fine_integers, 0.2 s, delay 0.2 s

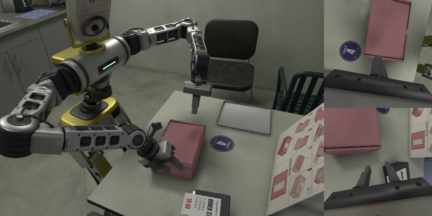R 473 -156 870, 40 39 -83, 82 25 52, 41. L 412 145 891, 6 -42 -91, -99 -13 -1, 0. Base. Camera 762 -648 1521, -44 69 -58, 86 51 -6
47349,-15596,87026,16434,23851,8702,4116,41185,14528,89093,21129,-18649,4743,0,0,0,0

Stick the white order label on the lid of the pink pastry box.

51491,-23107,87232,13875,22450,9138,3524,41250,14448,89114,21125,-18628,4720,0,3,6,0
